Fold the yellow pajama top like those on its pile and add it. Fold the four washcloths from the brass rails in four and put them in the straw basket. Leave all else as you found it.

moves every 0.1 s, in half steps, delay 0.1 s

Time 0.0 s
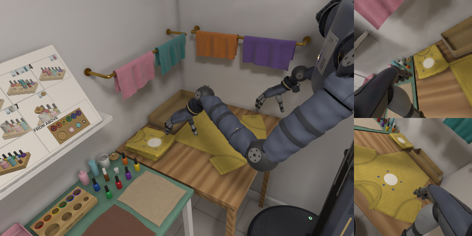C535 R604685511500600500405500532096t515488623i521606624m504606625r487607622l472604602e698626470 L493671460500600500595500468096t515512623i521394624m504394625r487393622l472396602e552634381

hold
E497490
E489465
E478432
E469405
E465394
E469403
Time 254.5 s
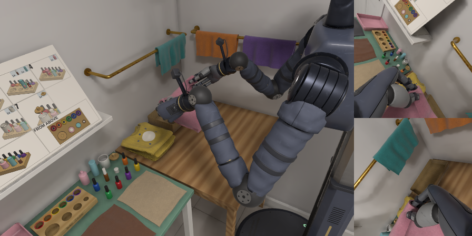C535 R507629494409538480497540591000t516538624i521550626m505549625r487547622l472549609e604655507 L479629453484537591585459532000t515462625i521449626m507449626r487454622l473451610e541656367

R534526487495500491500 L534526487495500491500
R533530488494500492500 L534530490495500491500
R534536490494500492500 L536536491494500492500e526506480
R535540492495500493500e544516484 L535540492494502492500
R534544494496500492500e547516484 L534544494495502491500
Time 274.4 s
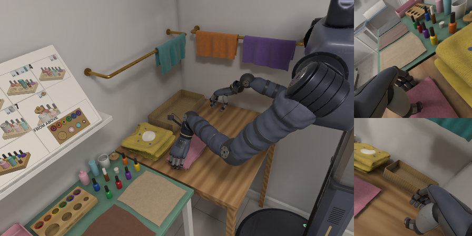C535 R541690531476597495418483555032t515523624i521570625m504571625r487571621l473573609e643663487 L485714461497599517557488582042t515482624i521425626m504425625r488424622l472422609e537651403

hold
hold
L500504500
L500508500
hold
hold
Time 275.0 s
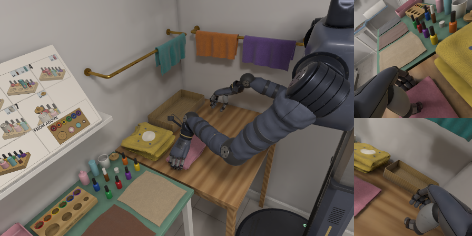C535 R541690531476597495418483555032t515523624i521570625m504571625r487571621l473573609e643663487 L484715460497599517557488582042t515482624i521425626m504425625r488424622l472422609e538651403

Lm500499501
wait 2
Lt500499500m500499502
Lt500495500i500505500m500502501r500504500l500505500
Lt500494500m500504501r500505500l500506500
Li500506500r500505500l500506500
Lt500495500i500506500m500504501r500505500l500505500
Lt500495500i500506500m500504501r500505500l500505500
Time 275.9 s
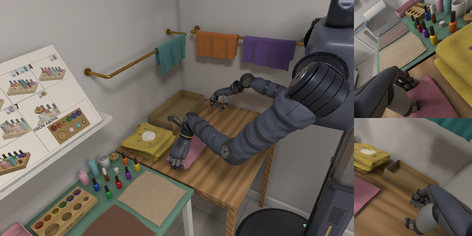C535 R541690531476597495418483555032t515523624i521570625m504571625r487571621l473573609e643663487 L484715460497599516557488582032t515478625i521431626m504429625r488430622l472429609e538651403

Lt500495500i500506500m500505500r500505500l500505500
Lt500494500i500506500m500505500r500505500l500505500
Lt500494500i500506500m500505500r500505500l500505500
Lt500494499i500506499m500504500r500506500l500505500
Lt500493499i500507499m500504500r500506500l500505500
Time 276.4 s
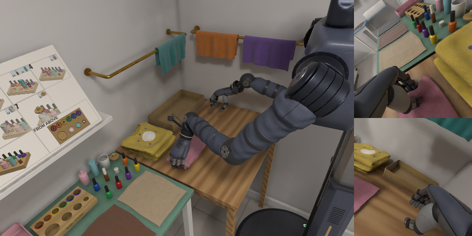C535 R541690531476597495418483555032t515523624i521570625m504571625r487571621l473573609e643663487 L485715461497599517557488582018t515472625i521440626m504436625r488438622l472437609e538651403

Lt500493499m500504500r500506500l500505500
Li500504500m500504500r500506500l500505500
Lt500499500i500505500m500505500r500506500l501505500
Li500505500m500505500r500506499l501505500
Li500506499m500505500r500506499l500505500
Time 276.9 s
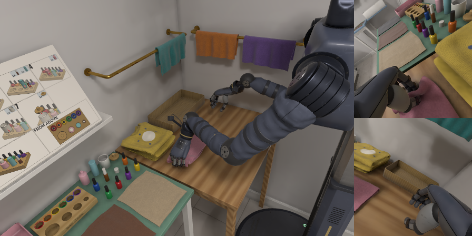C535 R541690531476597495418483555032t515523624i521570625m504571625r487571621l473573609e643663487 L485715461497598517557488582009t515469625i521446626m504443625r487447622l472445609e538651403

Li500506498m500505500r500505500l500505500
Lm500505500l500504500
Lm500506500
Lm500506499
Lt501479494i499508497m500505497
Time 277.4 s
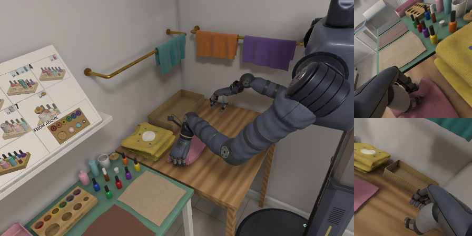C535 R541690531476597495418483555032t515523624i521570625m504571625r487571621l473573609e643663487 L484715461497599517557488582006t515471625i521450625m504449626r487453622l472451609e538651403

Lt503463485i498516492m501508494
Lt506453475i497523488m501511492
Lm501512493
Lt505456476
hold
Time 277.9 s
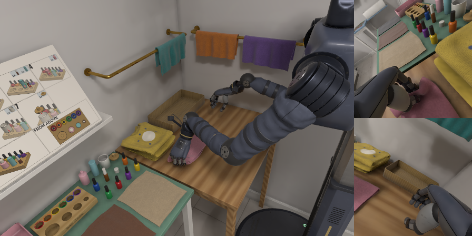C535 R541690531476597495418483555032t515523624i521570625m504571625r487571621l473573609e643663487 L485715461497598517557488582002t516467625i521450625m505450625r487453622l472451609e538651403

Lt505456476i497525487m502512494
Lt505456476
L502506499
Lm499513493
L500506500
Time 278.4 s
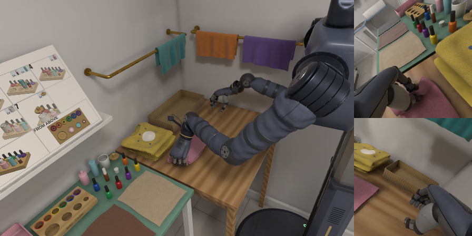C535 R541690531476597495418483555032t515523624i521570625m504571625r487571621l473573609e643663487 L485715461497598517557488582001t517466625i521449626m507451625r487453622l472451609e538651403

hold
Li497526486
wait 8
L502500499
L503492501502500499500
L504482503
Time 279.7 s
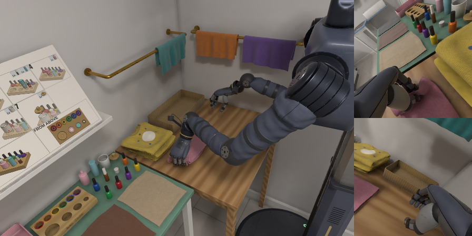C535 R541690531476597495418483555032t515523624i521570625m504571625r487571621l473573609e643663487 L485715461497598517557488582001t516466625i521449626m504451625r487453622l472451609e538651403

L505474506504502498500e493500490
L506468508504502498500
L507466510504500500500
L509468514506500499500
L509472514505500497500
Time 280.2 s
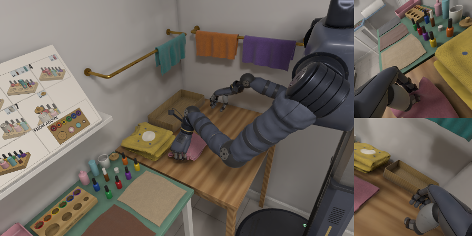C535 R541690531476597495418483555032t515523624i521570625m504571625r487571621l473573609e643663487 L486708463497598520557485581000t516466625i521450626m504451625r487453622l472451609e537651401

L510472517505500497500
L514472520505502497500
L517476523505502497500t505455475
L518478524505500497500
L517480527505500497500
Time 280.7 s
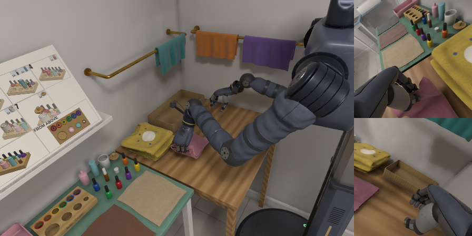C535 R541690531476597495418483555032t515523624i521570625m504571625r487571621l473573609e643663487 L490700468500597525557479579000t516466625i521450626m504451625r487453622l472451609e538651402

L517482527505502497500
L517488527505502497500e502496513
L519494526506500499500e494492510
L520496528506500499500e488490508
L520498528505502497500e486490507
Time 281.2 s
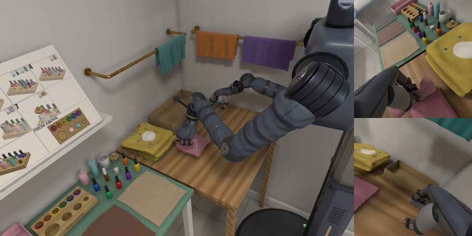C535 R541690531476597495418483555032t515523624i521570625m504571625r487571621l473573609e643663487 L495697476501595530557474578000t516466625i521450626m504451625r487453622l472451609e538650406

L517498527505502497500e486490507
L517498525505502497500e486488507
L514498520505500497500e487490504
L511500513504500498500e490492503
hold
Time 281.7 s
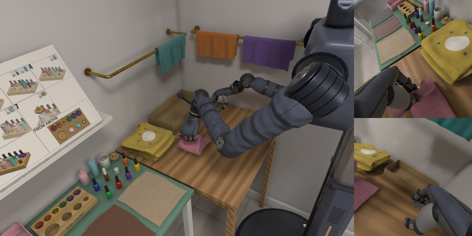C535 R541690531476597495418483555032t515523624i521570625m504571625r487571621l473573609e643663487 L499696482503594534558470576000t516466625i521450626m504451625r487453622l472451609e534647408

L501500502
hold
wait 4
L504502503502500499500
L506504508
L508508512502500499500
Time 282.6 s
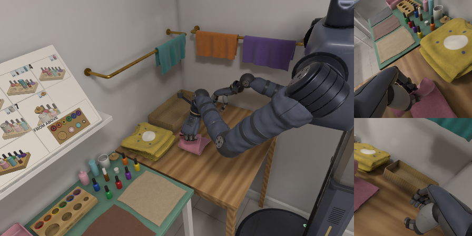C535 R541690531476597495418483555032t515523624i521570625m504571625r487571621l473573609e643663487 L500697483504594535558469576000t516466625i521450626m504451625r487453622l472451609e534647408

L510508515e498494510
L513512518502502499500e494492510
L513514518504502498500e496492511
L513514518503500496500e499492512
L512516516503500496500e500492513
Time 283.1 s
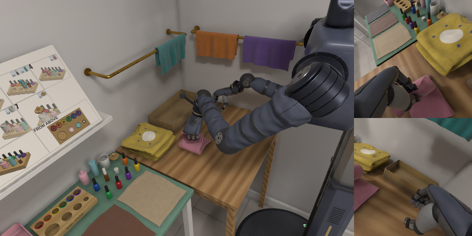C535 R541690531476597495418483555032t515523624i521570625m504571625r487571621l473573609e643663487 L503700488505593537558467575000t517466625i521450626m504451625r487453622l472451609e534645411

L512518516e499494512
L512518516504500498500e499494512
L510518515504500498500e501494511
L509520514e501494511
L508520512502502499500e500494509
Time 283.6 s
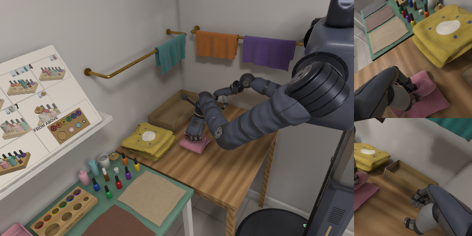C535 R541690531476597495418483555032t515523624i521570625m504571625r487571621l473573609e643663487 L506704492506592539557465574000t517466625i521450626m504451625r487453622l472451609e534643414

L507518510504502498500e498496505
L506514508e496494506
L504512505e496494506
L502506504
hold
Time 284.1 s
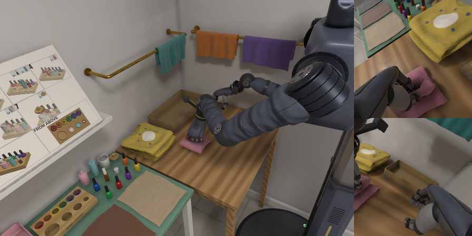C535 R541690531476597495418483555032t515523624i521570625m504571625r487571621l473573609e643663487 L508709495507591540558463573000t517466625i521450626m504451625r487453622l472451609e534642416

hold
hold
L498496496
L497494495e487496495
L497492493e481492493
L495492494e482492491
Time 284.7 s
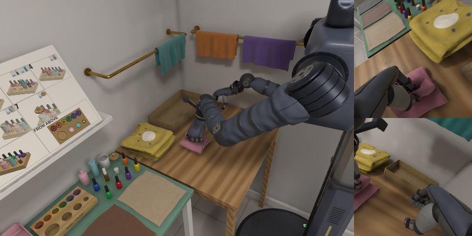C535 R541690531476597495418483555032t515523624i521570625m504571625r487571621l473573609e643663487 L507708494507591540558463573000t517466625i521450626m504451625r487453622l472451609e533641416

L494492492e484494490
L493496490e484496490
L493500490e489498490
L493504490
L494506492
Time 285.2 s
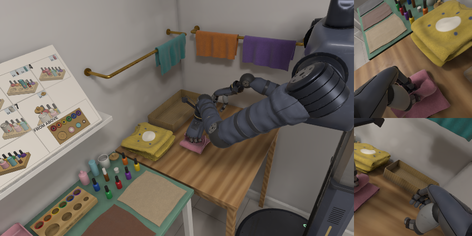C535 R541690531476597495418483555032t515523624i521570625m504571625r487571621l473573609e643663487 L506707492507591540558463573000t517466625i521450626m504451625r487453622l472451609e529640413

L497506495
L498504496
hold
hold
hold
L501498502t504460479i497522489m500509495r500498500l499498500
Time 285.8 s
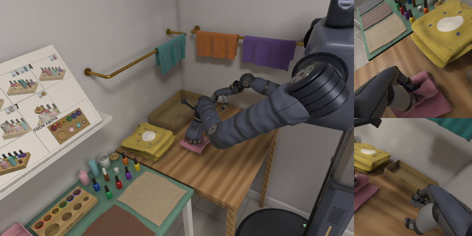C535 R541690531476597495418483555032t515523624i521570625m504571625r487571621l473573609e643663487 L505708491507591540558463573000t517466625i521450626m504451625r487453622l472451609e528640412

L504496505t501480492i499504497m500495499r500492500l498490501
L506496508t499505499i500484500m501485500r499477500l499478501
L507496510t499515500i500478500m500477501r499476500l501478500e495490509
L508494512502500499500t498520501i500479499m501480500r501484500e491486509
L506494513504500498500t499513500i500489499m500489499r501492500l501492499e493488508
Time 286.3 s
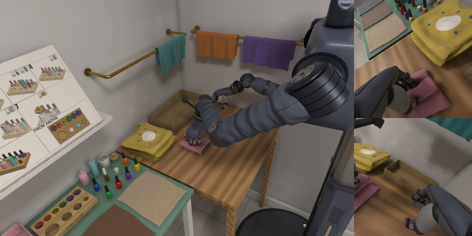C535 R541690531476597495418483555032t515523624i521570625m504571625r487571621l473573609e643663487 L506707493507591540558463573027t516474624i521431626m503432626r487430622l472429610e528639414

L508496512505500497500t500504500i500497500m501497500e495492504
L511496513505500497500e495492503
L511496513505502497500t500499500i500501500e492494502
L509496514507502497500e494494501
L508496512507502497500e499500498
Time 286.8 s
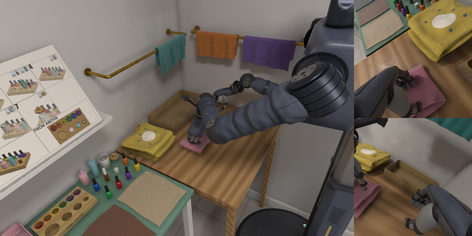C535 R541690531476597495418483555032t515523624i521570625m504571625r487571621l473573609e643663487 L509706496510589544557458571040t515481624i521426625m504425626r488425622l472423609e526637415

L507494510507502497500e505508497
L508494507e504508498
L504492505504500498500e500502500
L503490505502500499500
L504490503
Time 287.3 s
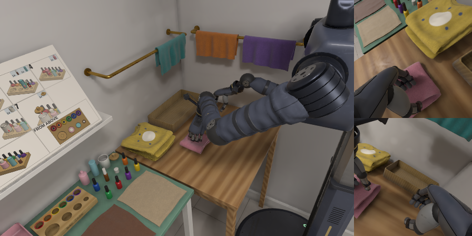C535 R541690531476597495418483555032t515523624i521570625m504571625r487571621l473573609e643663487 L510704499512587549557454568040t515481624i521426625m504425626r488425622l472423609e527638414

L504486505
L504484503
L504484503
L503484501
L503482501
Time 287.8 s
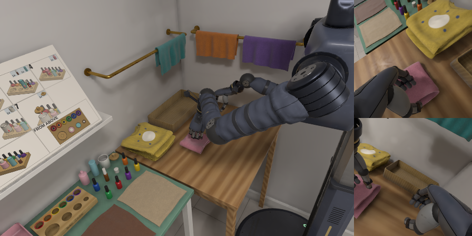C535 R541690531476597495418483555032t515523624i521570625m504571625r487571621l473573609e643663487 L511701500512587548557454568040t515481624i521426625m504425626r488425622l472423609e526637415

L503484501
L503486501
L502488499
L497488490503500501500
L493484481504500500500
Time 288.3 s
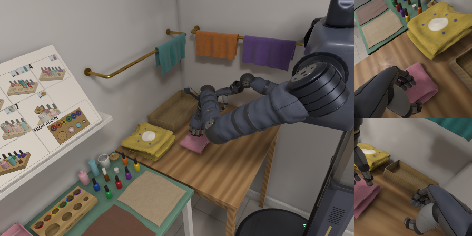C535 R541690531476597495418483555032t515523624i521570625m504571625r487571621l473573609e643663487 L512697499512587549557454568040t515481624i521426625m504425626r488425622l472423609e525636414

L488476470505500502500
L485470460508502503500
L482468453511502504500e468500433
L478468449511502504500
L472470447511502504500
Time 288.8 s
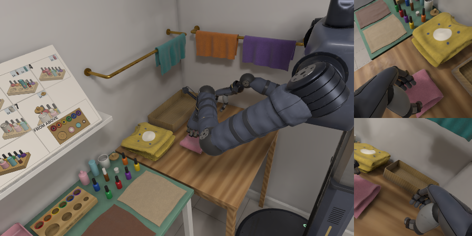C535 R541690531476597495418483555032t515523624i521570625m504571625r487571621l473573609e643663487 L508689490510583555559451564040t515481624i521426625m504425626r488425622l472423609e520637402

L472478447513504505500
L470480446514504507500
L469482444512502507500
L466484443513502509500e486490420
L466486443515502508500e490486418
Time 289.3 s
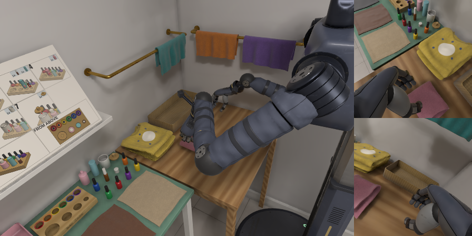C535 R541690531476597495418483555032t515523624i521570625m504571625r487571621l473573609e643663487 L500683476507577564563447557040t515481624i521426625m504425626r488425622l472423609e515637382

L470490446512502507500e494486423
L472492451512502506500
L476496463509502505500
L483498473506502504500
L491500486
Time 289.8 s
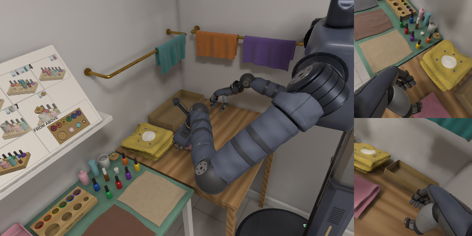C535 R541690531476597495418483555032t515523624i521570625m504571625r487571621l473573609e643663487 L492681464504570571568445550040t515481624i521426625m504425626r488425622l472423609e514634363

hold
hold
R496500491t500496500i500505500m500504500r500505500l500504500
R489500481t500491500i500509500m500509500r500509500l500509500e500500500 L500500500
R482500471502500499500e501498506
R478502464e499498507
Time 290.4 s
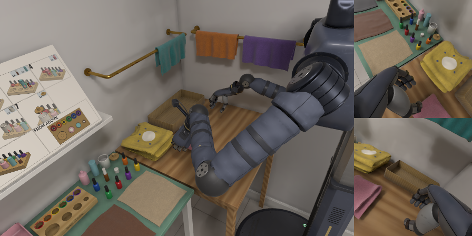C535 R540690529476597495418483555041t515519624i521575625m504575625r487576621l472578609e643663487 L492681463504570572568446549040t515481624i521426625m504425626r488425622l472423609e514633361

R475506457502500499500e495500504
R473508453e490502503
R470510452502500499500e487502502
R472512451e487502502
R473514453502500499500e487502504
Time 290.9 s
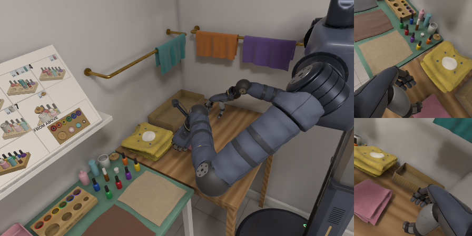C535 R533692518477597497418483555050t515514624i521579625m504580625r487580621l473582609e641663488 L492681463504570572568446549040t515481624i521426625m504425626r488425622l472423609e514633361

R475514457e485502505
R476514458502500499500e483500506
R475518457e483500506
R476518458502500499500e480500505
R476520458e478500506
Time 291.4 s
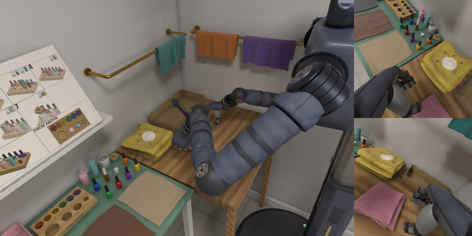C535 R526696506478598498418483555050t515514624i521579625m504580625r487580621l473582609e637664489 L492681463504570572568446549040t515481624i521426625m504425626r488425622l472423609e514633361

R477520460502502499500e477500509
R477520460e476500509
R478524459502500499500e474498515
R477528458e471496518
R478534464502500499500e470496516
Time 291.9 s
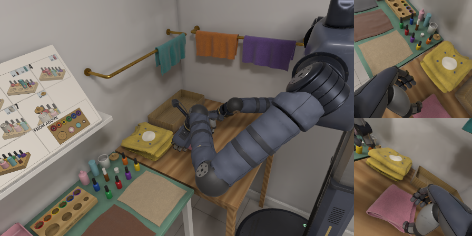C535 R520701496479598500419482556050t515514624i521579625m504580625r487580621l473582609e630664491 L492681462504570572568446549040t515481624i521426625m504425626r488425622l472423609e514633361

R482538471e472498511
R489540481e483500501
R495538489e491500495
R500532496
R502524499500500500500
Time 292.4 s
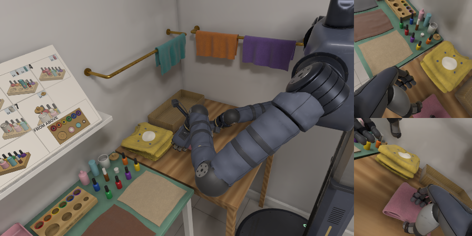C535 R516712488480598501419482555050t515514624i521579625m504580625r487580621l473582609e625663493 L492681463504570572568445549040t515481624i521426625m504425626r488425622l472423609e514633361

R500514500
hold
hold
Rm501499500
hold
R503506501504500503500
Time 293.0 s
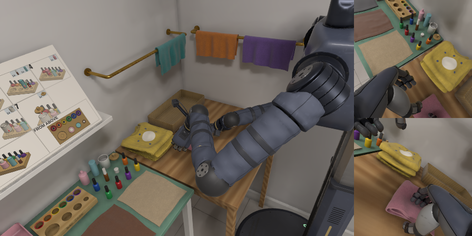C535 R515714488479598501419482555050t515514624i521579625m504580625r487580621l473582609e624663492 L492681462504570572568446549040t515481624i521426625m504425626r488425622l472423609e514633361

R503508501505500506500
R502510499503500505500
hold
R499510503
Rt501501501
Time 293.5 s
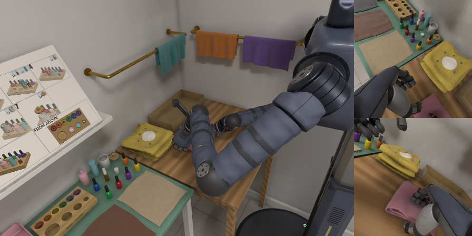C535 R516714488476597503419478555050t514514624i521579625m504579625r487580621l473582609e626663492 L492681462504570572568446549040t515481624i521426625m504425626r488425622l472423609e514633361

Rt501501501
Rm500500501
R501512502503500501500t501504500i500496500m500496500r500496500l500497500
Rt501505500i500495500m500495500r500495500l500496500
Ri500495500m500494500r500495500l500496500
Rt501505500i500495500m500495500r500495500l500496500
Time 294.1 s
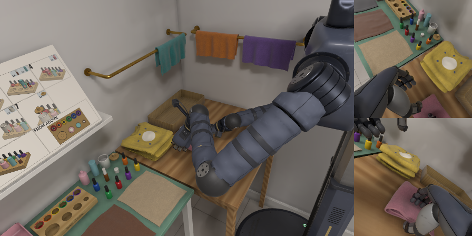C535 R516714488476597504419478555047t514515625i521576625m504577625r487577621l472579609e626663492 L492681462504570572568446549040t515481624i521426625m504425626r488425622l472423609e514633361

Ri500495500m500495500r500495500l500496500
Rt501505500i500495500m500494500r500495500l500496500
Rt500505500i500495500m500494500r500495500l500495500
Rt500506500i500494500m500494500r500495500l500495500
Rt500505500i500494500m500494500r500495500l500495500
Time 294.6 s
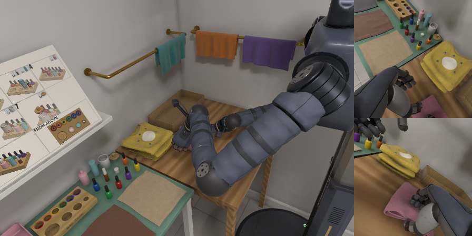C535 R515714488475597504419477554037t515518625i521570626m504570626r487570622l472573609e626663491 L492681462504570572568446549040t515481624i521426625m504425626r488425622l472423609e514633361

Rt500506500i500494500m500494500r500495500l500495500
Rt500506500i500493500m500494500r500495500l500495500
Rt500506499i500492499m500499499r500495500l500495500
Rt500507500i500491499r500494500l500494500
Ri500495499r500494500l500494500
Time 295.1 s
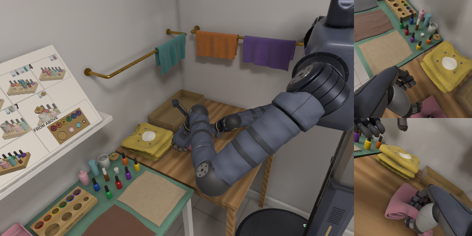C535 R515714488475597505419476554025t515524625i521564626m504565626r487564622l472564609e626663491 L492681462504570572568446549040t515481624i521426625m504425626r488425622l472423609e514633361

Rt500506500i500497499r500493499l500494500
Rt500508500r500492499l500494500
Rt500508499r500498499l501494500
Rt500509499l501494500
Rt500509499l500494500
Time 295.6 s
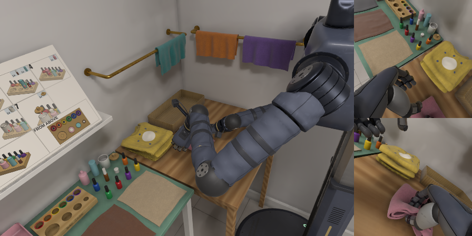C535 R515714488475597505419476554019t515529626i521562626m504565625r487559623l472555610e626663491 L492681462504570572568446549040t515481624i521426625m504425626r488425622l472423609e514633361

Rt501519494i499489497m500497500r501496499l500506500
Rt503533485i499480493m500492498r501495498
Rt506543475i498473488m500488495r501493497l500506499
Rt505539477m500489496
hold
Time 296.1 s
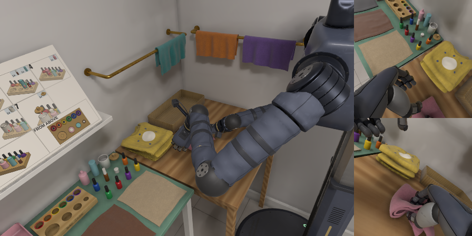C535 R515714488475597505419476554008t516539624i523561626m504563624r488558621l472558609e626663491 L492681462504570572568446549040t515481624i521426625m504425626r488425622l472423609e514633361

Rr500497499
Ri496474489
hold
R504512500t505538478
hold
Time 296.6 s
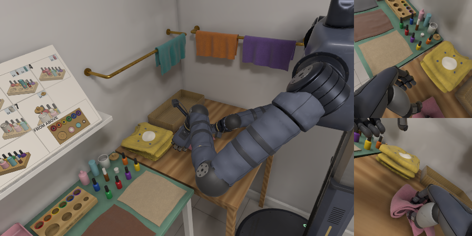C535 R515714488474597505419476554007t515539623i521561626m504562624r488557621l472557609e626663491 L492681462504570572568446549040t515481624i521426625m504425626r488425622l472423609e514633361

Ri500473488l500499500
hold
R503512501
hold
hold
R503514501
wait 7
R504506500499500498500
R504496500502500499500
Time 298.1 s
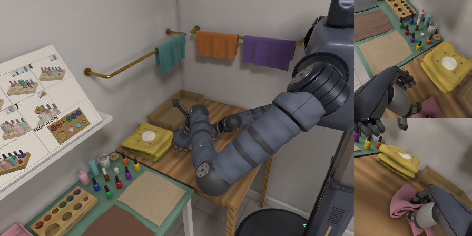C535 R515714488474597505420476554007t515539624i521561626m504562624r488557621l472557609e626663491 L492681462504570572568446549040t515481624i521426625m504425626r488425622l472423609e514633361

R503482501505502502500
R501466502507502505500r500497499
R502454504508502507500
R500450504511502508500m501489496r500497499e504496518
R499450507511500508500e500494533
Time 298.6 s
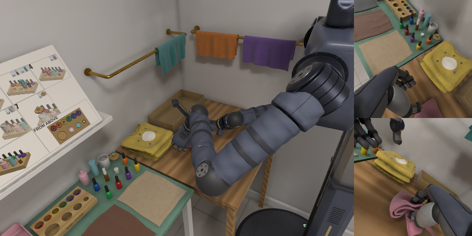C535 R515706489470595511421469554007t516540623i522561626m504563625r488556620l472557609e628664491 L492681462504570572568445549040t515481624i521426625m504425626r488425622l472423609e514633361

R496450511510500511500e500494527
R494452512509502509500i498472488e500498513
R493452512509502509500t505538478
R489452514510500511500
R488452517510500511500
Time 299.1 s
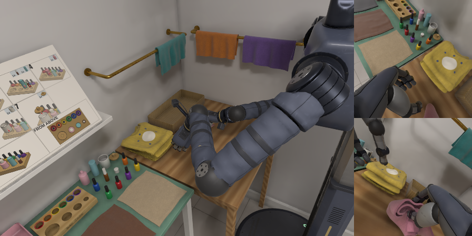C535 R514693492462591519425458551007t515541623i520562627m504563625r488554620l472557609e628663496 L492681462504570572568446549040t515481624i521426625m504425626r488425622l472423609e514633361

R489458519509500509500m500488495e497500499
R489464519508502507500e498500496
R491472513505502506500t506537478
R494478510504500505500
Ri500470487
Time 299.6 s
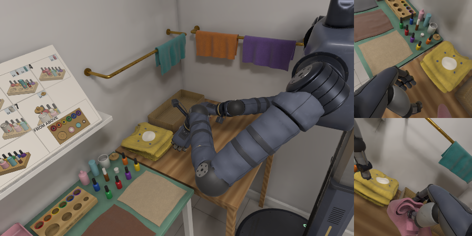C535 R511684496456586525429450549007t515541623i520563627m503563625r488554620l472557609e627662496 L492681463504570572568446549040t515481624i521426625m504425626r488425622l472423609e514633361

R499496503
Rl500499501
Ri500470487
hold
hold
